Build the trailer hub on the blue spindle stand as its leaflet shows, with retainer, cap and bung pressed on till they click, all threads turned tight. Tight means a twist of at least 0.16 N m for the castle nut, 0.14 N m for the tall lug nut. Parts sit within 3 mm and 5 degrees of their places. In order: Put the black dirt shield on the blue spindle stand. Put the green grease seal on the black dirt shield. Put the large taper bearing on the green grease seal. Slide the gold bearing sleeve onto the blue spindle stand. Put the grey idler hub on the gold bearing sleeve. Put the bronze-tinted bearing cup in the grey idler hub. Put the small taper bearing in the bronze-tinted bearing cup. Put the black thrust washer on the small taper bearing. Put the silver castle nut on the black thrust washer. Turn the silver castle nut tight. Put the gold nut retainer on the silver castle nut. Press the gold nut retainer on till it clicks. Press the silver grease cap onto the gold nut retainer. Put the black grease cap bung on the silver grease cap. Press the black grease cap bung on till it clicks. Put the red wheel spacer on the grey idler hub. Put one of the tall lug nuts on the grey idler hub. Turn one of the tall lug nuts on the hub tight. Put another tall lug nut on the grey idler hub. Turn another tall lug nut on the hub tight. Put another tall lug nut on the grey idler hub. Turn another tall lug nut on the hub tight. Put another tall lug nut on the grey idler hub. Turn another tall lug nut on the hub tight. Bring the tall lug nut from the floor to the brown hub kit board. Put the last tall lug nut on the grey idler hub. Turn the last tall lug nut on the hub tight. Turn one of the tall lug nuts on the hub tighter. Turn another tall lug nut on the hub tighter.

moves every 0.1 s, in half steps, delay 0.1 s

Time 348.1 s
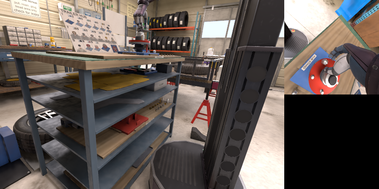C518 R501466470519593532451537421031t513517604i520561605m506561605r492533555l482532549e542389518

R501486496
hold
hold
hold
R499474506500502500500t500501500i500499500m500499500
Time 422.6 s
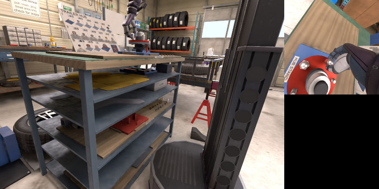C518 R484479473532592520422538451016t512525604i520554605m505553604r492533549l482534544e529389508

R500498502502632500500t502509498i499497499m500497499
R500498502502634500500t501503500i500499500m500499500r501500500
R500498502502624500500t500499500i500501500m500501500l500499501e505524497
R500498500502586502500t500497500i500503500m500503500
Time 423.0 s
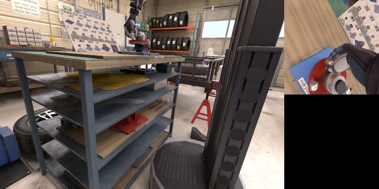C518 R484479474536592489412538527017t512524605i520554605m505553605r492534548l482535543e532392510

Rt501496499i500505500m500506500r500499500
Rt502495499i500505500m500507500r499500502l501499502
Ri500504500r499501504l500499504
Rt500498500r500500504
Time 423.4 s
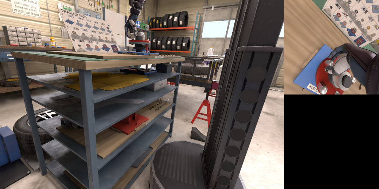C518 R484479473531593480422537550028t513518604i520559605m505559605r492534549l482533545e533394509

R501500496500474500500r500499503
R499502494498428498500r500499502l501500501
R500502492498388498500r500500502l501500501e494478501
R500500492498370500500l500500501e488476497
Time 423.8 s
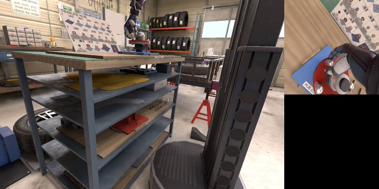C518 R484479473537592489412538527031t512517604i520561605m505561605r492533553l482532548e533394510

R502498492500368502500l500500501e485472495
R504498493500368502500r500500501l500500501e487484493
R504498493500368500500l500500501
R506498493500368500500
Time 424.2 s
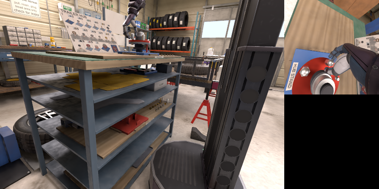C518 R484479473532593520422538451031t512517604i520561605m505561605r492533555l482532549e530389509

R508500491500366500500
R508498493500366500500
R509500496498366500500
R509498498498366500500e487510483
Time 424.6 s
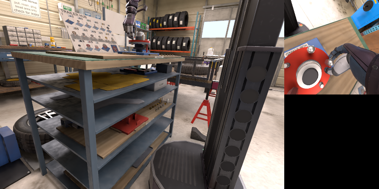C518 R484479473506593537486538408031t512517604i520561605m505561605r492533555l482532550e529391507

R508500500500366500500t500504501i500497501m500496501e484506480
R506498501500366500500e478500477
R506500501500368500500t500504500i500496500m500495500
R505498505500368500500t500503500i500497500m500498500
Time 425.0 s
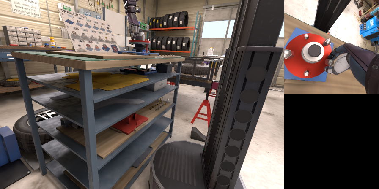C518 R485479473476593528562537430025t512520605i520558606m505557606r492533555l482532550e526393503

R503500503500418500500t500506499i500496499m500497499
R500500498502510500500t500503500i500497500m500498500e497498497
R497500493502590500500t501506499i500497499m500496499
R496498491502628500500t501511497i499495499m500494498r500500498l501501498
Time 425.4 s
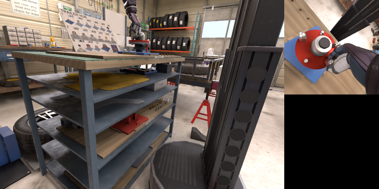C518 R485479473468593519580537453019t512523605i520555605m505555605r492533555l482532550e524393501

R495500493500634500500t502516495i499492498m500491497e518500520
R493498494500634500500t501511496i499494498m500492497r500500497
R493498496500632502500t501513496i499493498m500491497l500500498e516486522
R493498496502632502500t501510497i499495499m500492497r500500498e512482519
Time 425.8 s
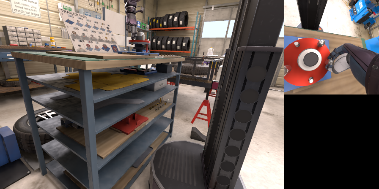C518 R485479473494593537517537409016t513525604i520554605m505555605r492533553l483533548e527393504

R492498498502634500500t501512497i499494499m499491497r500500498l500500498e511480517
R492498500500632500500r500500498l500500498e504478511
R493498503500632500500t500511497i499496499m499493498r500500498e506482511
R495498503500634500500t500508498i499498499m500495498r500500498l500501498
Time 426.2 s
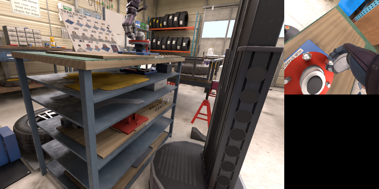C518 R484479473524593529442538428016t513524604i520553605m505554605r492533550l482533545e529390507

R497498503502634500500t499506498i500499499m500497498r500501499
R497498503502634500500t499504499m501497499
R499498504502634500500t500502500i500499500m500498500e511518504
R501498506500634500500t501500500i500500501m500499500r500499500l500499501
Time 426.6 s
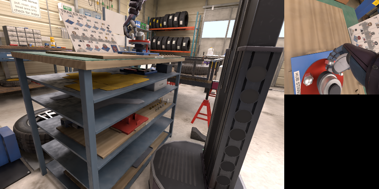C518 R484479473538593501407538497017t512524604i520553605m505554605r492534549l482534544e531390509

R502498502500582500500t501499500i500502500m499502500
R500500498500490500500t501497500i500504500m499504500
R500500492500410500500t501494500i499508500m500507500r500500502l500500501e490478498
R500500490500374500500i500506500r500500502l501499502
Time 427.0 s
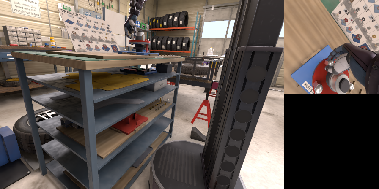C518 R484479473536592489411538527023t513521605i520556605m504557606r492533549l482533545e532393510

R503498488500366500500t500497500r499501504l501499502
R504498491500366500500r500500503l501499502
R504498493500368500500r500500502
R506500493500368500500r500500502l500500501
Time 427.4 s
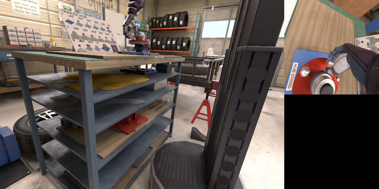C518 R484479473532592520422538451032t513517605i520561605m505562606r492533553l483532547e530389508

R508500493498368500500l500500501
R510500494498366500500l500500501e494516489
R509498496498364500500r500500501l500500501e487514483
R509498498500366500500l500500501e489512483
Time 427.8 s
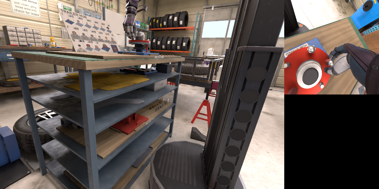C518 R485479473506593537486537408032t513517605i520561605m505562606r492533554l482532548e528391507

R508498500500366500500t500506500i500495500m500494500l500501502e489510483
R506498501500368502500e487504483
R506500501500366500500t499506500i500495500m500494500
R505500503500368500500t500502499i499499500m500499499
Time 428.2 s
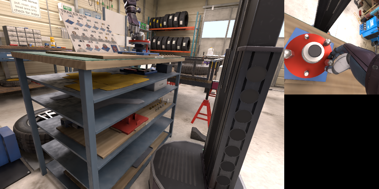C518 R485479473475593528561537430023t513522605i520557605m505556606r492533555l482533550e526393503

R503500503500394500500t500508498i499497499m500496498r500501499l500500499e486494487
R502498502500438500500t500503499i500498499m500498499r500501500
Rt500509498i500495499m500495499r500501499l500500498
Rt501514496i499493499m500492498r500500498l500500498
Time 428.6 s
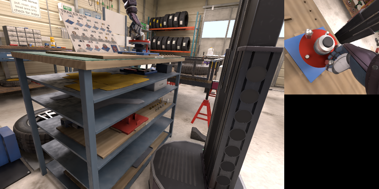C518 R485479473464593509590537476018t513525604i520555605m505555605r492534555l482533550e524392501

Rt500511497i499495499m500493498l501500498
R501500496502510500500r500500498l501500498
R499500494502548500500t500510497r500500498
R498500491502594500500t500509497i499497499r500500498l500500498
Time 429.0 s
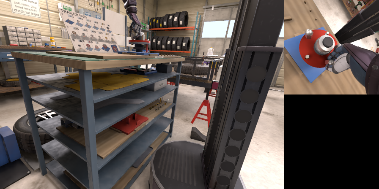C518 R485479473465593511589537474016t513525604i520554605m505555605r492534552l483533547e523392501

R496500491500624502500m500494498r500500498e513506515
R496500491500632502500r500500498l500500498e516498520
R493498492500632502500r500500498e518492522
R493498494502632500500t500512496i499496499m500493497r499501498l500501498e514492519
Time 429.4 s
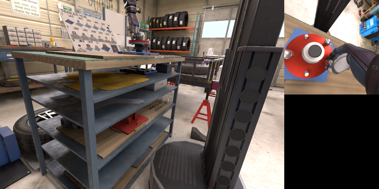C518 R485479473482593533544537418016t513525604i520554605m505554605r492534550l482533545e526393503

R493498496502632500500t500515496i499495499m500492497e514486519
R492498498502632500500t500516495i499494499m500491497e511482517
R492498500500632500500r500501499l500501499e507478514
R494498501500634500500t500515495i499495498m500492497e511486515
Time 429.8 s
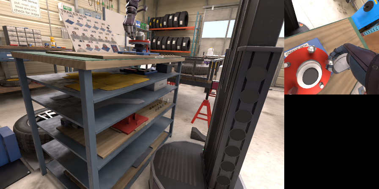C518 R485479473513593535468538413016t513525604i520554605m505554605r491535548l482534543e528391506

R493498503500634500500t500512496i500496498m500493497r500501499
R495498503500634500500t499509497i500498499m500494498r500501499
R497498503502634500500
R499498504502632500500t499507498i499499500m500495498
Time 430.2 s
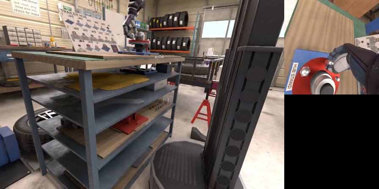C518 R484479473536593512413538468016t513525604i520553605m505554605r492536547l482535543e530389509

R501498504502632500500t501503500i500499500m500498500
R501498504500618500500t501499500i500501500m500501500
R502500500500538500500t501497500i500503500m500503500
R501500494500448500500t501496500i500505500m500505500e494490499
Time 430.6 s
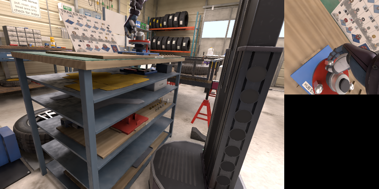C518 R484479473534593484416538540020t513523605i520554605m505556606r492536547l482535543e533394510

R500500490500386500500t500494500i500506500m500506500r500499501l501498502
R500498490500368500500t500496500m500504500r500498505l500498505
R502498490500368500500r500499504l500499503
R504498493500368500500t500499500r500499503l500500502
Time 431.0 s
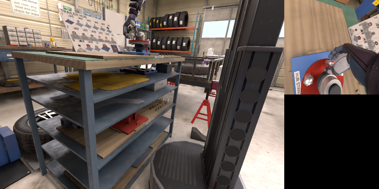C518 R484479473537593509410538477030t513518604i520561605m505561605r492534550l482533546e532391510

R506500493500368500500r500499504l500500501
R506500493500366500500
R508498493500366500500r500501503l500500501e489512485
R509498496498366500500r500500501l500500501e491514486
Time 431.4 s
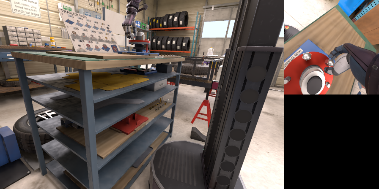C518 R484479473517593534458538417031t513517604i520561605m505561605r492533554l482533547e530391508

R509498498498366500500r500500501l501500501e487510483
R509500498500366500500t500505500i500496501m500495500l501500503e486510481
R508498500500366500500e484504480
R508500502500366500500t500505500i500496500m500495500e484502480
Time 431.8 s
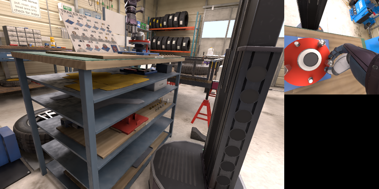C518 R485479473486593534536537414027t513520605i520559605m505559605r492534555l482533549e527393505

R505500503500366500500t500502500m500498500e485500483
R503498503500384500500t500504499i499497499m500498499l500500499
R500498498500464500500t500511497i499494499m500495498r500500498l500500498
R499500496502554500500t501517495i499491498m499492497e505500505
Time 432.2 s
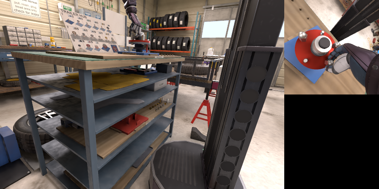C518 R485479473466593514586537466019t513523604i520556605m505555605r492534555l482533550e525393501

R497500493502614500500i499491498r500500497l501500498
R495500493502630500500t502516495m499492497l501500498e515498517
R493500494500634500500m500491497r500500498
R493500494500632502500r500500498l500500498e518490522
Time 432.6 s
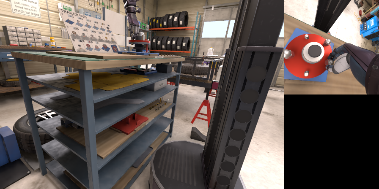C518 R485479473483593533545537419016t512525604i520553605m505554605r492534552l483533547e526394503

R493500496502634502500m500492497r500500498l500500498e514486519
R494500499502634500500e511480517
R494498501500634500500t502515495r500500498l500500498
R495498503500632500500
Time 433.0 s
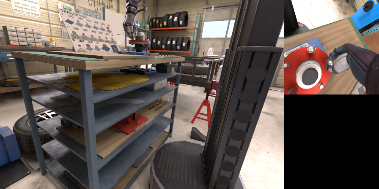C518 R484479473514593535467538413017t512525604i520553605m505554605r492533550l482533545e529392506

R495498503502632500500t502514496i499494498m500493498r500501498
R497498503502634500500l500501499e505494507
R499498504502634500500t502513496
R501498504500634500500t502510497i499496499m500495498
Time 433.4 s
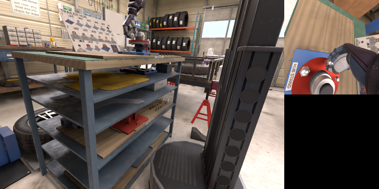C518 R484479473536593513413538468017t512525604i520553605m506555605r492534548l482534544e530389509

R501498504500636500500t501503499i500499499m500498499
R503498503500626500500t500499500i500501500m500501500l500499500e505522497
R502498500502586500500t500497500i500503500m500503500
R500498498500540500500t500495500i500505500m500506500
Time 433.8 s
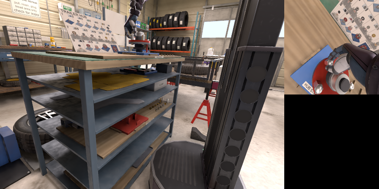C518 R484479474533593482418538542019t512523604i520554605m506555605r492534548l482534543e533393510

R501500496500510498500t501494500i500506500r500500503l500500501
Rl500500504
Rt501498500r499501504
R500500498r500500504
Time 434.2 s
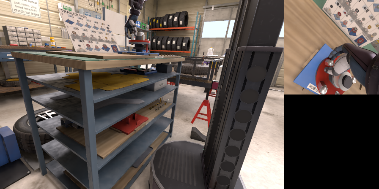C518 R484479473532592479422538550031t513517604i520560605m506561605r492534551l482533546e532394509

Rr500499504
Rl500500501
R501500496500474502500l500500501
R499502494500428502500l501500502
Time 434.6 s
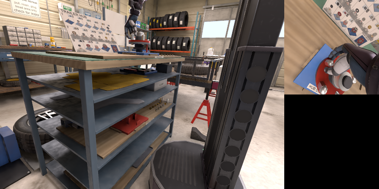C518 R484479473532592480422538550031t513517604i520561605m506561605r492533555l482533548e532394509

R500502492502388502500e495478503
R500500490502372500500l500500501
R500498490500368500500l500500501
R502498490500366500500
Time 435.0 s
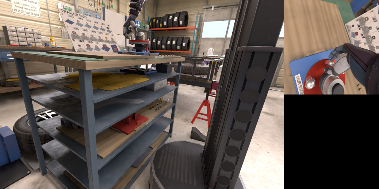C518 R484480473537593505408538488031t513517604i520561605m506561605r492533555l482533549e531391509

R506498493500366500500
R508498493500366500500
R507498495500368500500
R508500493500366500500e491516486
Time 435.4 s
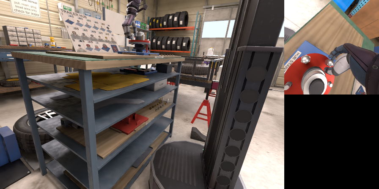C518 R484480473521593532450538422031t513517604i520561605m506561605r492533555l482533550e529389507

R507500495500366500500e489512483
R509500496500366500500
R508498500500368500500t500505500i500496500m500496500
R508498502502368500500e487504483
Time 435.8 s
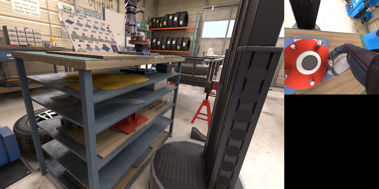C518 R485480473489593536526537411031t513517604i520561605m506561605r492533555l482533550e527392505

R507500504502366500500m500495500e482496480
R505500505502368500500t500504500i500496500m500496500e483494482
R502500500500420500500
R499498496500512500500t500504499i500499500
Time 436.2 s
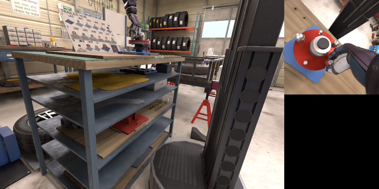C518 R485480473466593516584538462020t513523604i520556605m506555605r492533555l482533550e524393501

R497498493500590500500t500509497i499497499m499496498r500501498l500500498e508502510
R497500493500626500500t500507498r500500497
R497500493500634500500t502508498i499496499l501500498e513498517
R495498495500634500500t503509498i500495499m500496499r500500498l501500498
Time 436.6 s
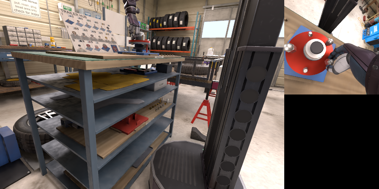C518 R484480473478593531554538424017t512525603i519555605m505554604r492534553l482533548e525393502

R495498495500632502500t503511497r500500498
R495498497500632502500t503513496i499494498m500495498r500500498l500500498e512484519
R497500497500634502500t502514496i499493498r500500498l500500498
R496498499498634500500t503516495i499492498m500493498r500500498
